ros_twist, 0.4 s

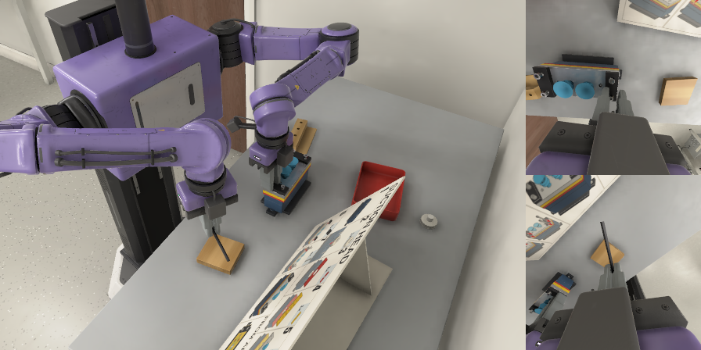R 420 -154 147, -1 0 -100, -37 -93 1, 4. L 395 51 95, 1 0 -100, 8 -100 0, 17. Base. Camera 819 -470 808, -45 53 -72, 75 66 1

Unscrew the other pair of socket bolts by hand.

right_twist: {linear: {x: -0.002, y: -0.002, z: 0.000}, angular: {x: 0.00, y: 0.00, z: 0.00}}
right_gripper: {position: 0.000}
left_twist: {linear: {x: 0.064, y: 0.053, z: 0.000}, angular: {x: 0.00, y: 0.00, z: 0.00}}
left_gripper: {position: 0.015}
cmd_vel: {linear: {x: 0.000, y: 0.000}, angular: {z: -0.007}}
